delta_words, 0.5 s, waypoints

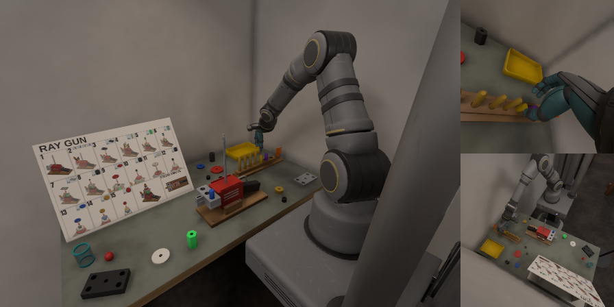R 118 399 861, 0 100 0, -9 0 100, 34, tips 13 16 104, 20 63 106, 6 63 105. Base. Camera 507, -1 45 89, 100 3 0

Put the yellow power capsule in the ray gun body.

R right 9 down 23 away 10 ccw 1 open 1t500500500i500501500m500500500 B500500500
